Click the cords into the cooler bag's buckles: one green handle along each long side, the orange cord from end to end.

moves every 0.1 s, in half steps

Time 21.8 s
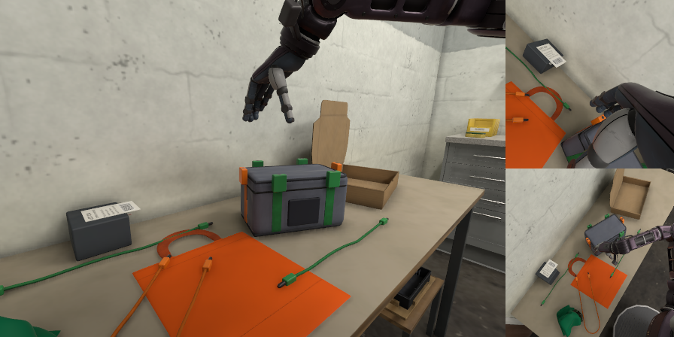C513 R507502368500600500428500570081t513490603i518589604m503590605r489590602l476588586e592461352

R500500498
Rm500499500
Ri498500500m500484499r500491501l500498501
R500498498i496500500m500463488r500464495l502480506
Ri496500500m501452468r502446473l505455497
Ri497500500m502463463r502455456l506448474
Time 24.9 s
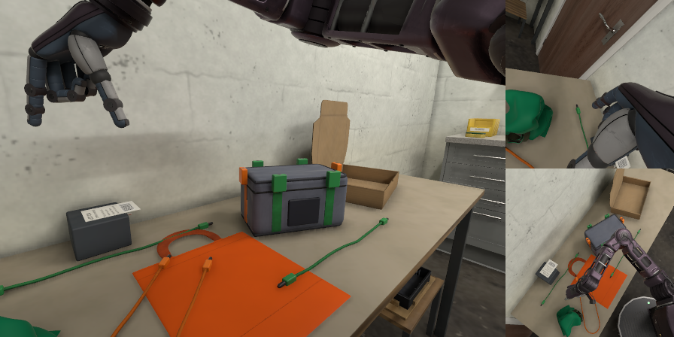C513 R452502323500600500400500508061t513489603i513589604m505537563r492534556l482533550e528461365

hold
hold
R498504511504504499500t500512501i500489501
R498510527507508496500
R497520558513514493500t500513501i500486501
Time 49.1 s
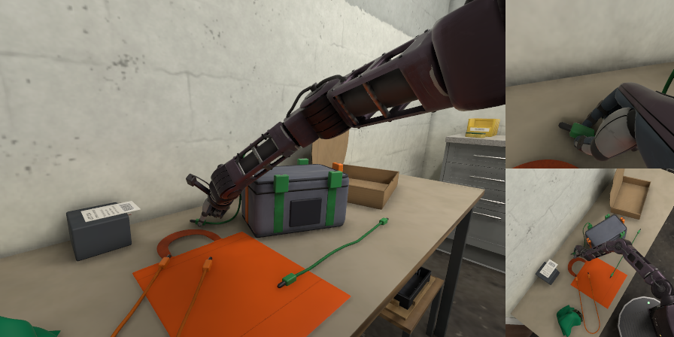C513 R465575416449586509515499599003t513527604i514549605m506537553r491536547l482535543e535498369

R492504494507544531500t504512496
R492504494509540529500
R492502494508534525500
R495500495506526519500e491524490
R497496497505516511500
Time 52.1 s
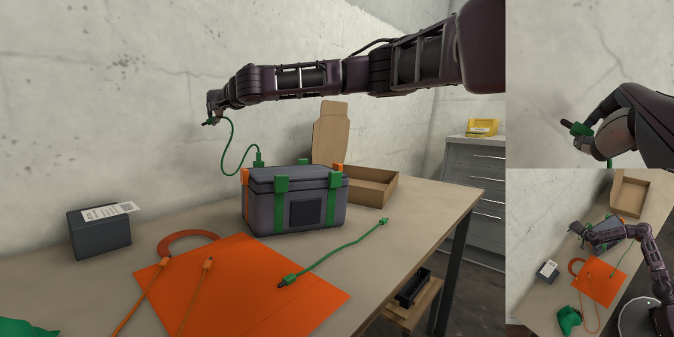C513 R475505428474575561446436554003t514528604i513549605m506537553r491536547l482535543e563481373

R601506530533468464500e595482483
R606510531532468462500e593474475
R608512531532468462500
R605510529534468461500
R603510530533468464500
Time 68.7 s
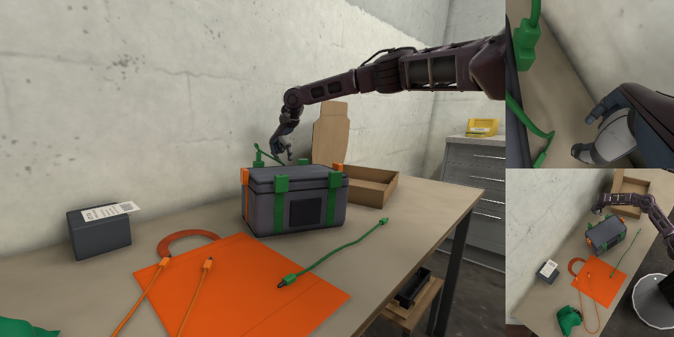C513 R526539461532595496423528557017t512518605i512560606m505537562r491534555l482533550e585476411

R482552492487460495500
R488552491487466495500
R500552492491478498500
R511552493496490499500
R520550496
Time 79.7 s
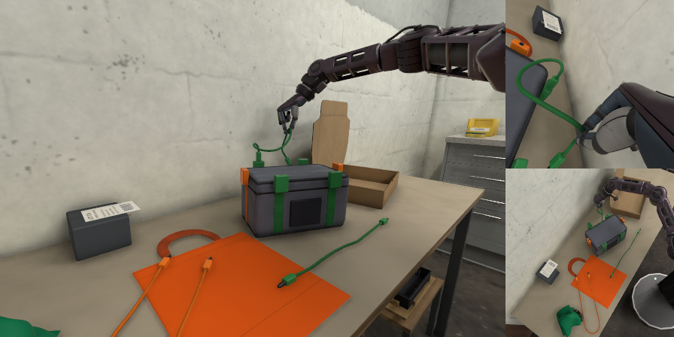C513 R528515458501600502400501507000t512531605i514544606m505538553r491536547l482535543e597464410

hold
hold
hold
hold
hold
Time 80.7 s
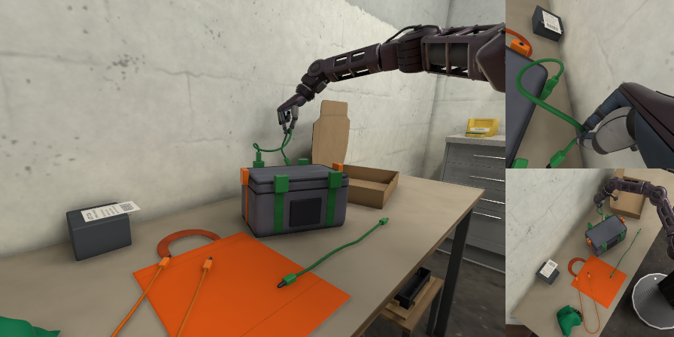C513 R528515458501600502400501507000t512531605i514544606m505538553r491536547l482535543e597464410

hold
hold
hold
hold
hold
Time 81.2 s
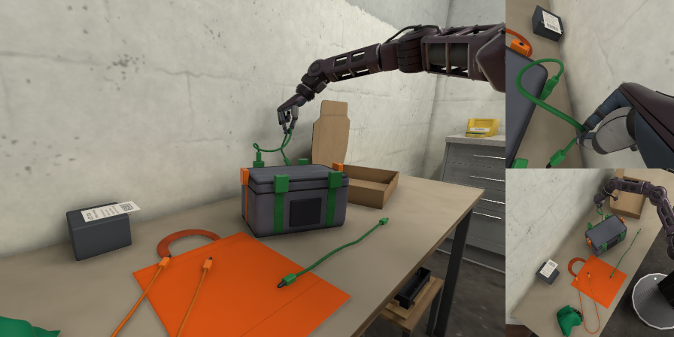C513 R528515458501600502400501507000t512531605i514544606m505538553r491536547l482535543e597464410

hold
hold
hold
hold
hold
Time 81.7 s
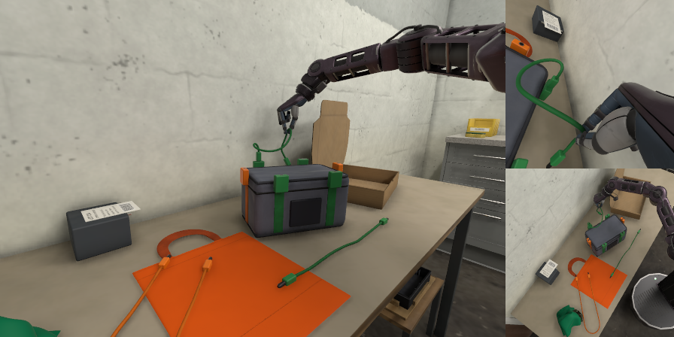C513 R528515458501600502400501507000t512531605i514544606m505538553r491536547l482535543e597464410

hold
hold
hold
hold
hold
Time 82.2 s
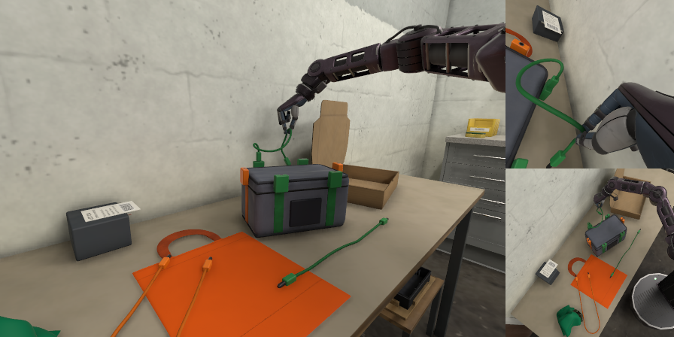C513 R528515458501600502400501507000t512531605i514544606m505538553r491536547l482535543e597464410

Re503522505
Re506536509
Re506540509
R500498498e503536505
Re499534506
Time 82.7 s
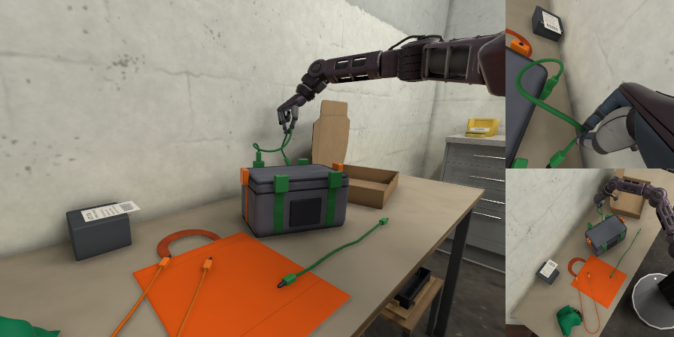C513 R528514458501600502400500507000t512531605i514544606m505538553r491536547l482535543e599470412

Re499536504
Re495532505
Re497534503
Re493532504
hold
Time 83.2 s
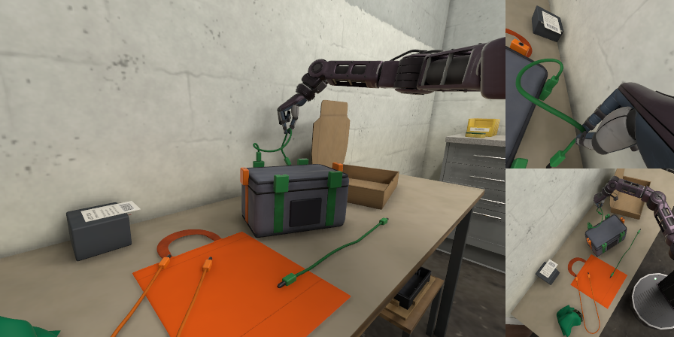C513 R528514458501600502400500507000t512531605i514544606m505538553r491536547l482535543e599478413

hold
hold
hold
R501486494503504503500
R504472489504508507500
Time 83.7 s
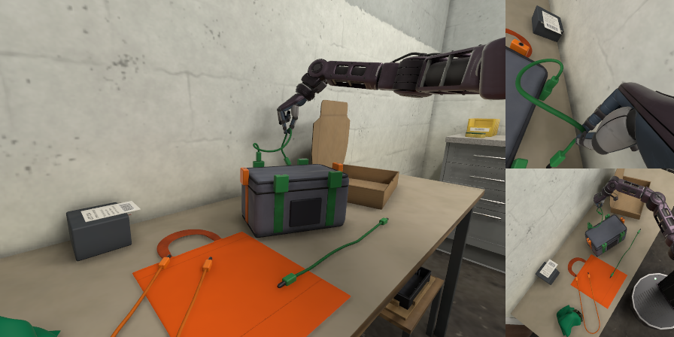C513 R528514458501600502400501507000t512531605i514544606m505538553r491536547l482535543e599478413

R511450483505516513500
R513436475505522515500
R510432463504524518500e557490491
R505442450500520516500
R497460433493514514500
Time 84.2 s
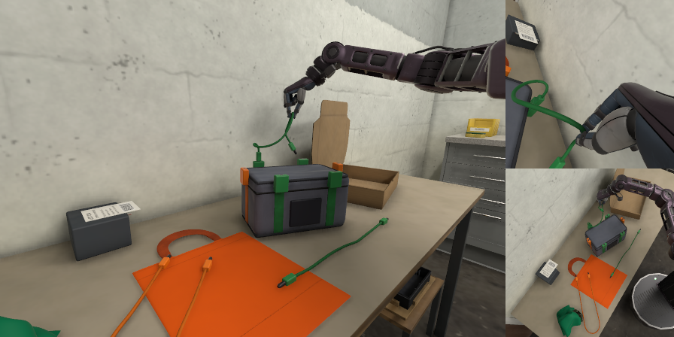C513 R530502453490599506403489522000t512531605i514544606m505538553r491536547l482535543e612476411

R490476418488508509500
R480488410487504507500
R471494410487502505500
R457496418
R444498425494500501500
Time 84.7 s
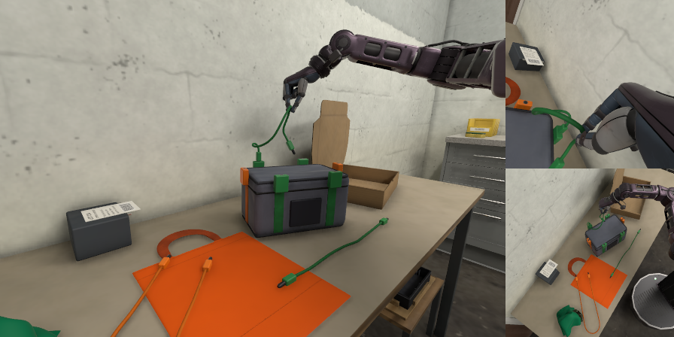C513 R525497432483599498405485529000t512531605i514544606m505538553r491536547l482535543e617473410

R433500429
R427502432
R423504440
R421506448500500498500
R417510461
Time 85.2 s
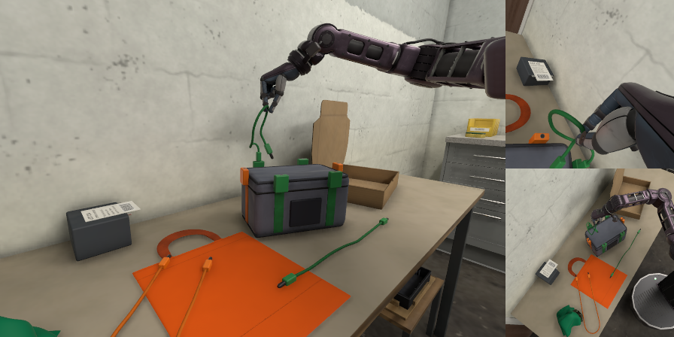C513 R508498416484599497405485529000t512531605i514544606m505538553r491536547l482535543e603473412

R414514472
R411516477
R411516479502502498500
R414518481
R418520484
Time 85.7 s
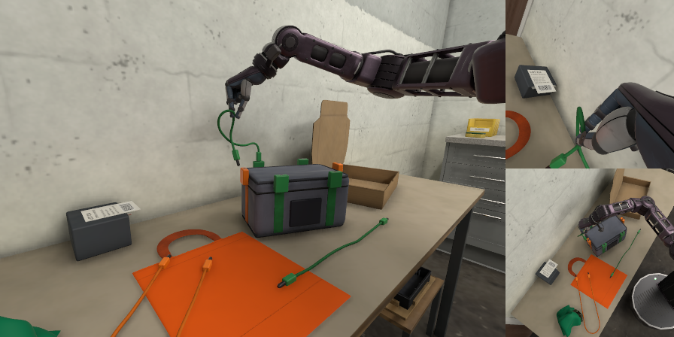C513 R487502411486599497405487530000t512531605i514544606m505538553r491536547l482535543e580480411

R430528489
R439536493502500500500
R449548499e453518484
R456548504e460512487
R474532504500502500500
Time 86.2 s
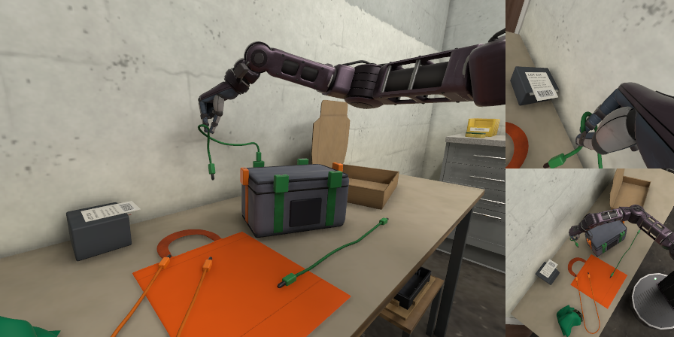C513 R472511410487599497405488529000t512531605i514544606m505538553r491536547l482535543e566485406

hold
R502500498500500500500
hold
hold
hold
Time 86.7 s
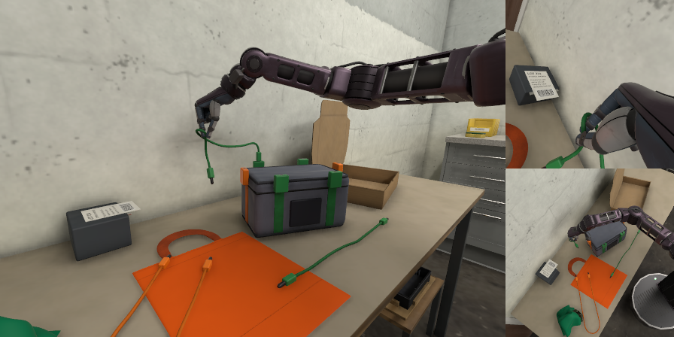C513 R471513410487599497405488530000t512531605i514544606m505538553r491536547l482535543e565486406

hold
hold
R502498500
hold
hold
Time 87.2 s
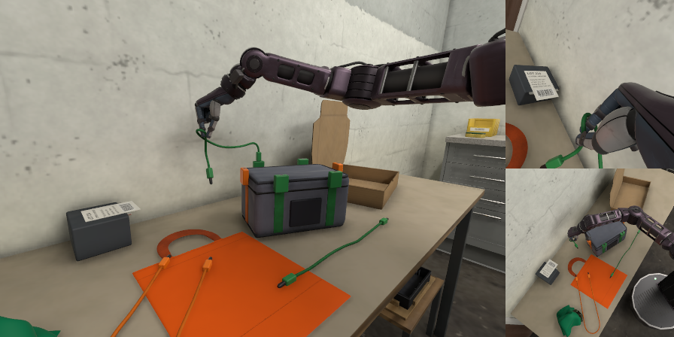C513 R471513410487599497405488530000t512531605i514544606m505538553r491536547l482535543e565486406

R502498498
hold
hold
hold
R486518501502502500500
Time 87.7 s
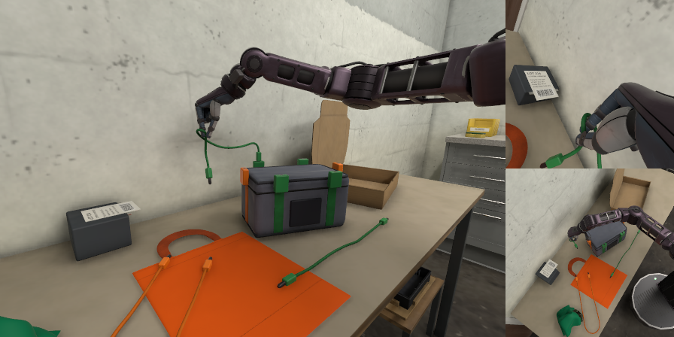C513 R471513410487599497405488530000t512531605i514544606m505538553r491536547l482535543e565486406

R470540505
R459556507502502498500
R457556508
R459554507500500498500
R462554505
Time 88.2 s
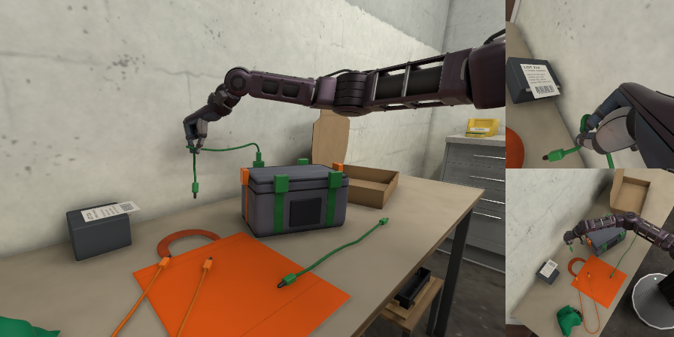C513 R463523412488599498405490531000t512531605i514544606m505538553r491536547l482535543e556490400

R468550503
R476548503502502500500
R488542501
R496540499
R499536496
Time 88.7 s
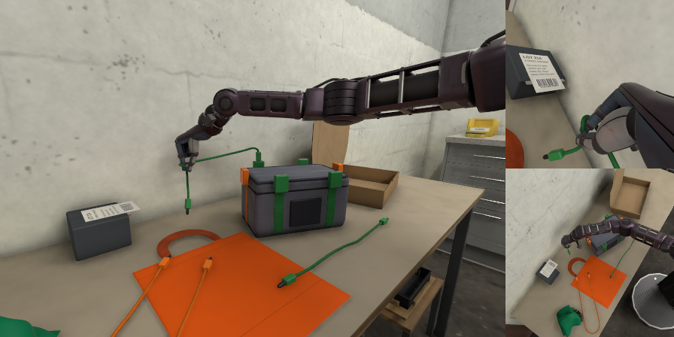C513 R457536413489599498406490531000t512531605i514544606m505538553r491536547l482535543e550495395

R501536496
R501536496500500498500
R505536497
R512532497
R522528499
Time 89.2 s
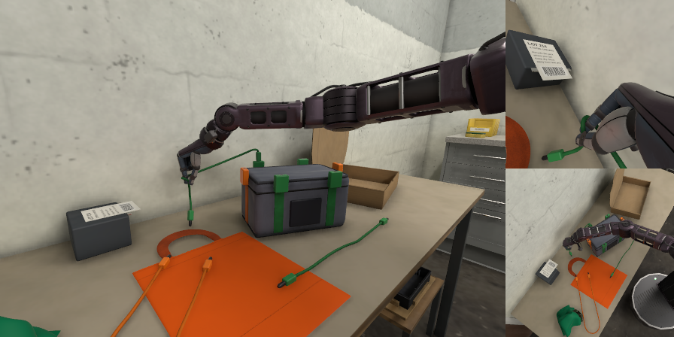C513 R458545414490599498406491532000t512531605i514544606m505538553r491536547l482535543e550498395

R531526499
R537526502
R540524503
R540522505
R538520504
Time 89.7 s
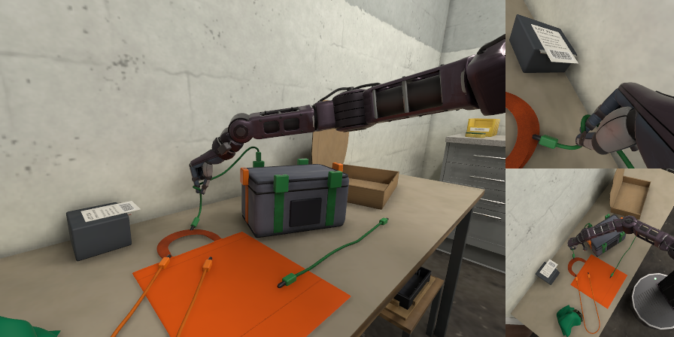C513 R466552415490599498405491531000t512531605i514544606m505538553r491536547l482535543e559499400

R536520504
R529516502
R521510501
hold
hold
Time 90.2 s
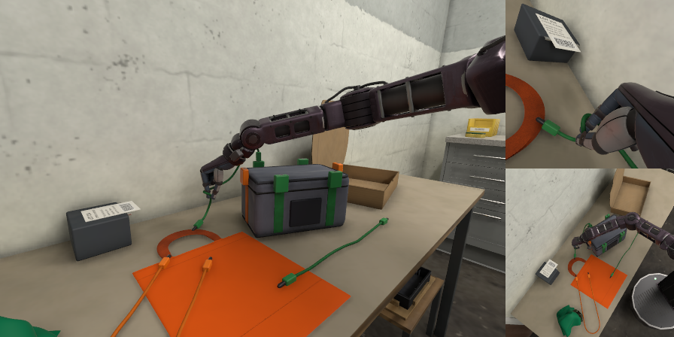C513 R472555416490599498405491531000t512531605i514544606m505538553r491536547l482535543e564498403

hold
hold
Rt501509497i501493497m500500502r500500501l500500501
Rt501497499i500506500m500499506r500499505l501497503
Rt501489499i499514499r501497506l501498506
Rt501487499i499515499r500499506l500499503
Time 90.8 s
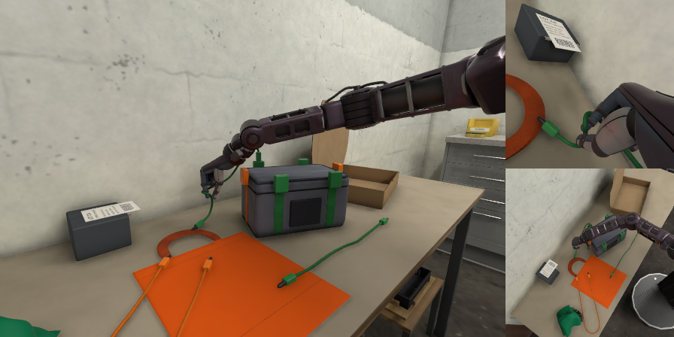C513 R472555416490599498405491531001t512529604i514549606m505537558r491534551l482533546e564498403

Ri499514499m500500502l500500502
Rt500495500i499510499m500500502r500501503l500500501
Rr500500502
Rm500500503l500500501
R502498498i500500501l500500501
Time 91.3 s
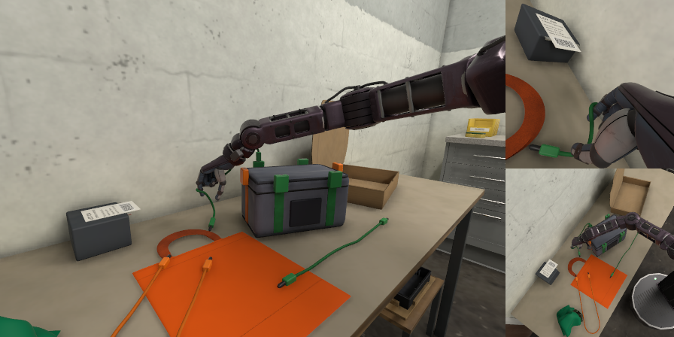C513 R472555416490599498405491531019t513519604i512565604m505536561r492534555l482533549e563498403

R502496498
R502492498i500497500l501500501
R502486498i500497500
R502474502i500496500
R503462503
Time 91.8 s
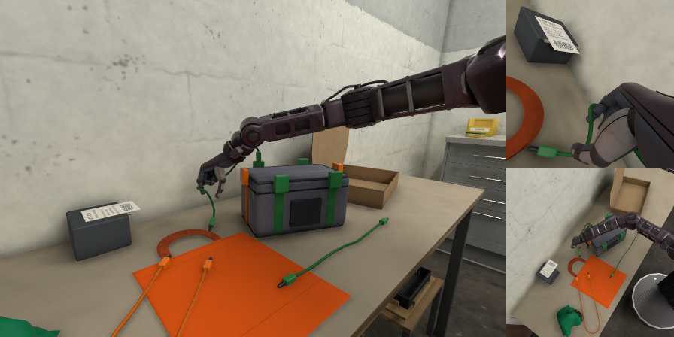C513 R472553416490599498405491531018t513519604i512562605m505536562r492534556l482533550e564497404

R503456505i500497500
R503458505
R502472502
hold
hold
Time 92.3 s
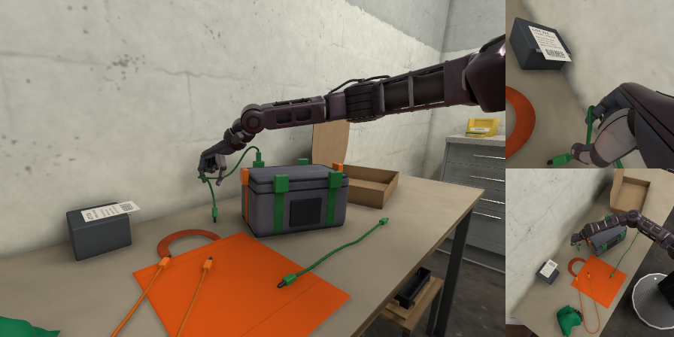C513 R472546417490599498405491531017t513519604i512559605m505536562r492534556l482533550e565494405

hold
hold
hold
hold
hold
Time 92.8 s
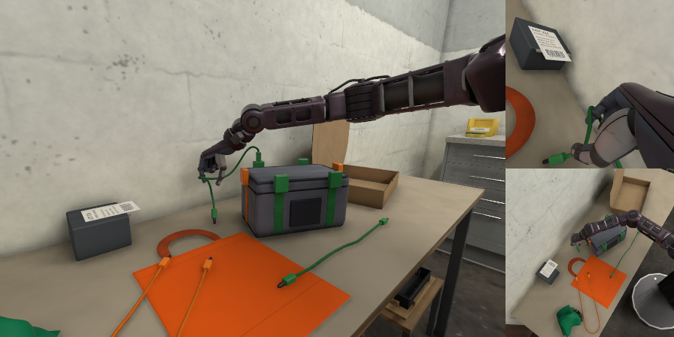C513 R472546417490599498405491531017t513519604i512559605m505536562r492534556l482533550e565494405

R495496497i500499500
R487496497i500499501
R475494498
R467494497
R460492497e457506475
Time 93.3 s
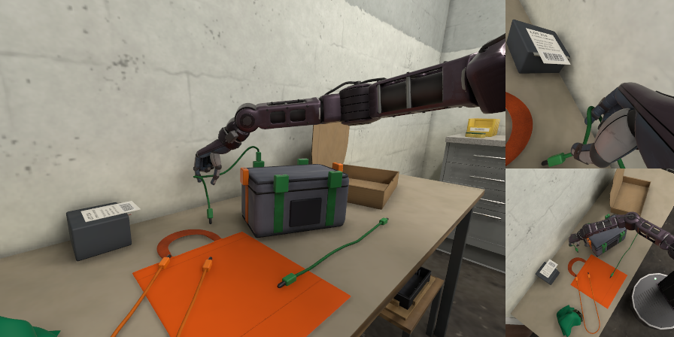C513 R468545417490599498405491531016t513519604i512559606m505536562r492534556l482533550e561496402

R458494497e450508470
R465498498504500499500i501500499
R474508496i501501499
R487518497506502499500
R498526498510502498500i500502500
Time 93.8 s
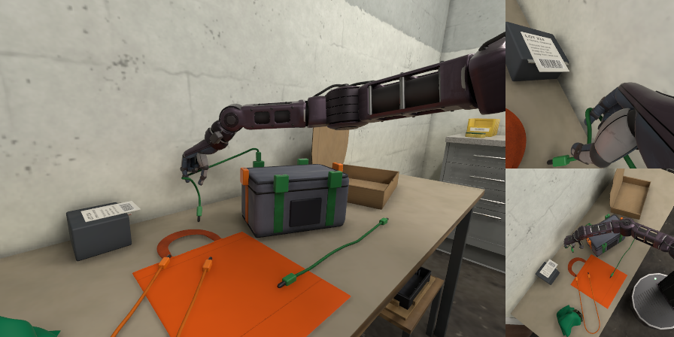C513 R460546417491600500406492532016t513519604i513557605m505536562r492534556l482533550e552498396

R510534498513504495500i500503500
R518538498515504495500
R526538498519504494500i500504500
R533538499521506491500i500504501
R533532501523506491500
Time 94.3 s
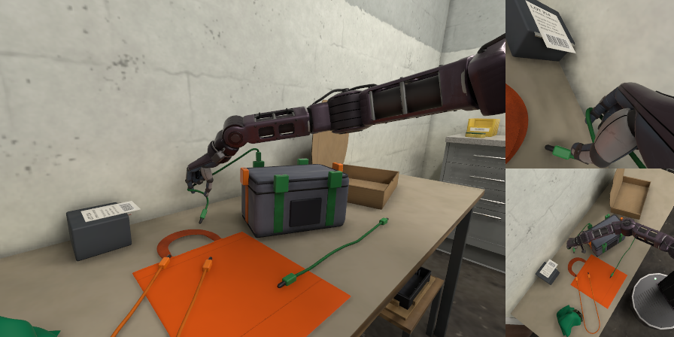C513 R465555418496599513406491534017t513519604i513560605m505536562r492534556l482533550e555500398

R531528503524508488500
R526520506528508488500i499501500
R520514508530508487500
R514508507530508489500i499500500
R512504506528508489500i500499500
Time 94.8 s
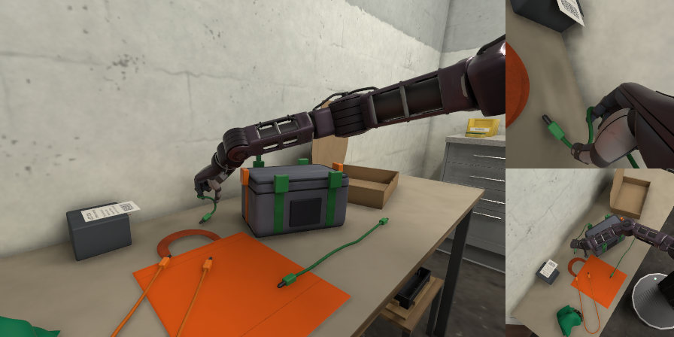C513 R471559420506593535408492538018t513519604i512562605m505536562r492534556l482533550e555502397

R509502504524508490500i500498500
R507500503517506492500
R504500501
hold
hold
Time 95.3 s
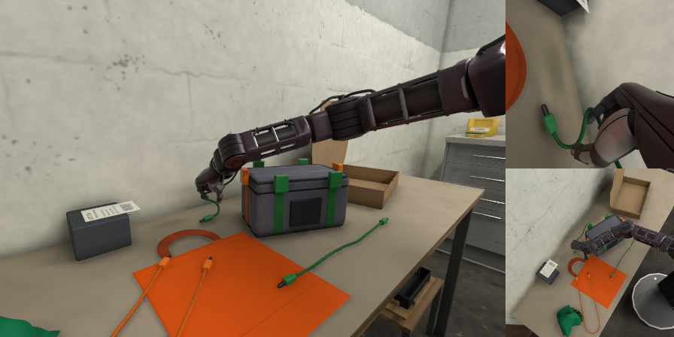C513 R472560422512588546409491541017t513519604i512560606m505536562r492534556l482533550e553503396

hold
hold
R506494501504500499500
R509490502505500497500
R515486503508500492500
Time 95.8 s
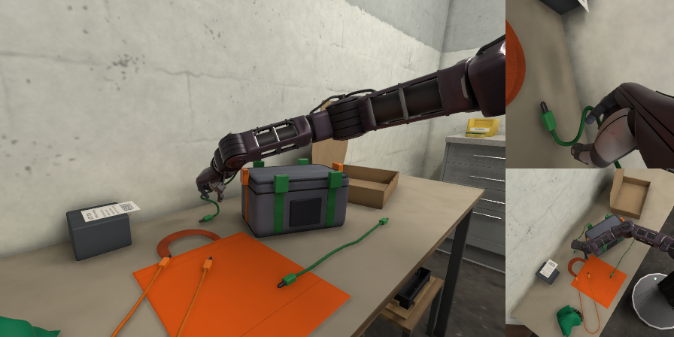C513 R473559422513587548409491541017t513519604i512560606m505536562r492534556l482533550e554503396

R517480504510500490500
R515470503510500490500
R510460500508502492500
R503448495506502492500
R500442492505500495500
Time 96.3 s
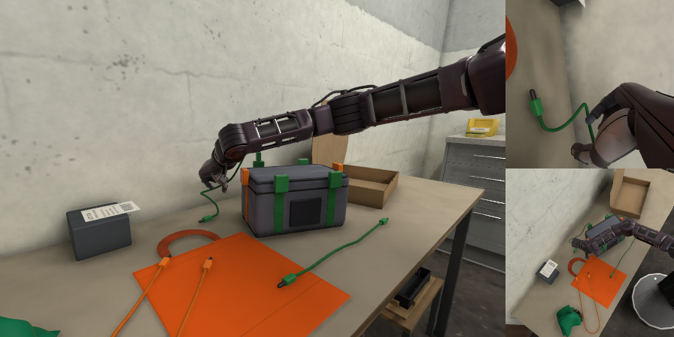C513 R476553423519582553409495541017t513519604i512560606m505536562r492534556l482533550e554500397

R498448490503500497500
R498462492
R499480494
hold
R502498498
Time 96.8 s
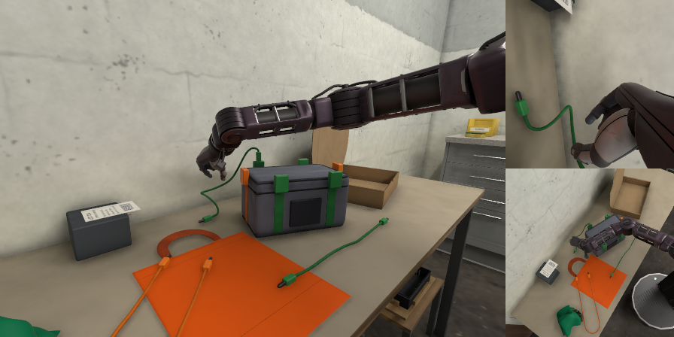C513 R475544422521581555409496541017t513519604i512560606m505536562r492534556l482533550e554498398

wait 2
B502502498
B509507494
B519515487
R497498495502500498500 B530523480
B539529474
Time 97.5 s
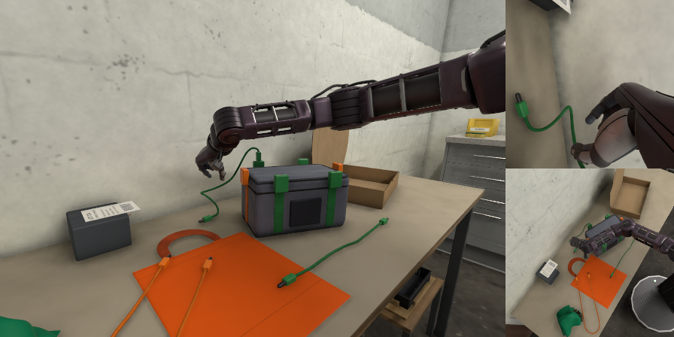C513 R474543421523581554410496544017t513519604i512560606m505536562r492534556l482533550e551498393

B546534469
B551537466
B553539464
R502500500 B554540463
B552539465
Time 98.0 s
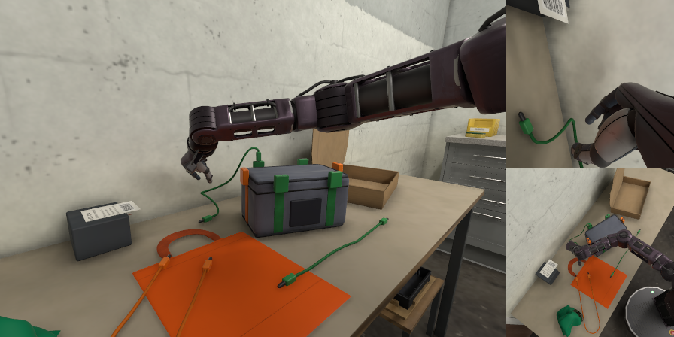C513 R467544414530581551416497554017t513519604i512560606m505536562r492534556l482533550e541498378

B549536468
B542531472
B534525476
B525519483
B514511490
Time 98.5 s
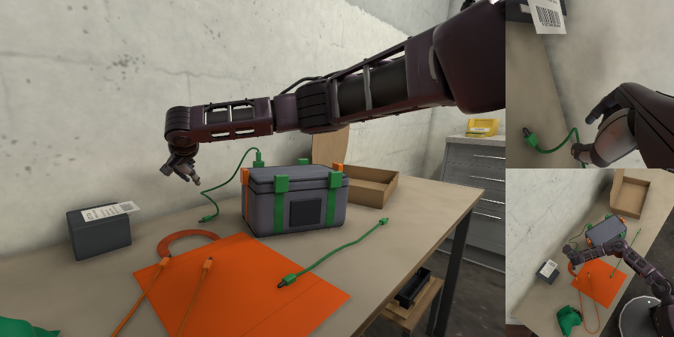C513 R461544411535581548422497562017t513519604i512560606m505536562r492534556l482533550e531498368

hold
hold
hold
hold
hold
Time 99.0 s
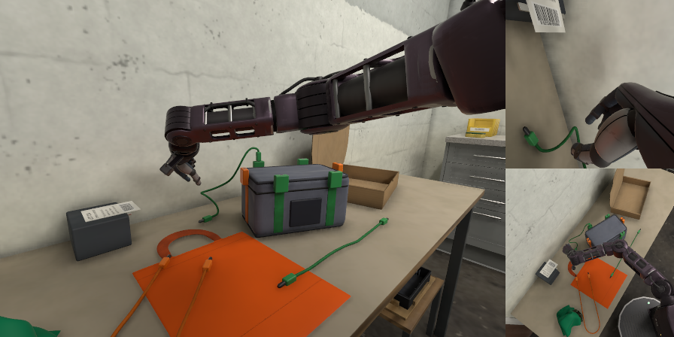C513 R461544411535581548422497563017t513519604i512560606m505536562r492534556l482533550e530498367

hold
hold
hold
R505506505498502502500
R509514514495504503500
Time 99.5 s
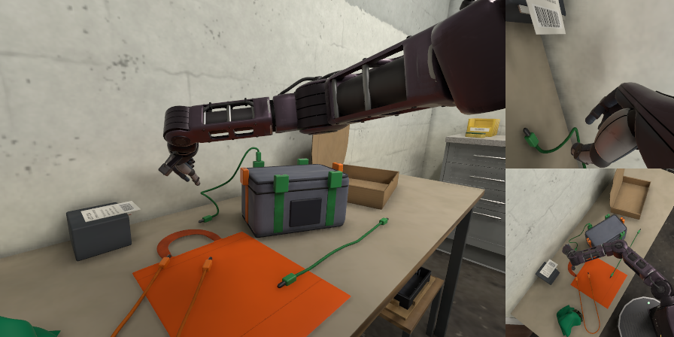C513 R461544411535581547422496563017t513519604i512560606m505536562r492534556l482533550e530498367

R515532529491506504500
R519548539487506505500
R519560537487504505500
R514560527491504504500
R507548515
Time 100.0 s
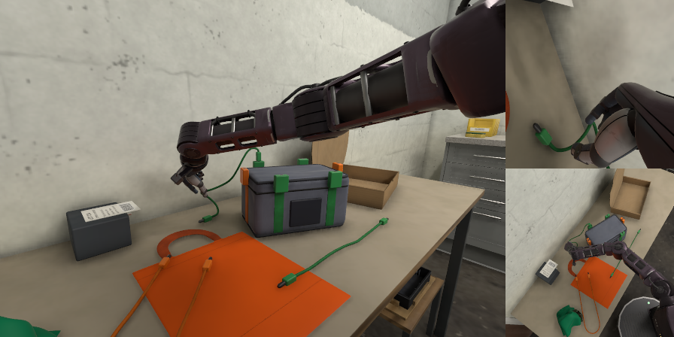C513 R464556419534586538425500566017t513519604i512560606m505536562r492534556l482533550e530501366

R503532505498502502500
R502514500
hold
hold
hold
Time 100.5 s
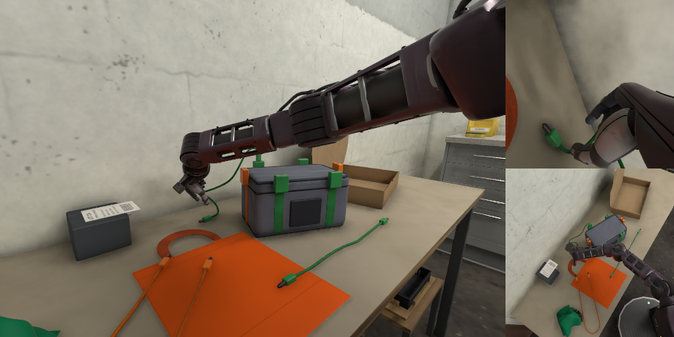C513 R465560419533587537426500567017t513519604i512560606m505536562r492534556l482533550e529503365

R507518505
R512538509500498500500
R515556513
R515558513
R512550508
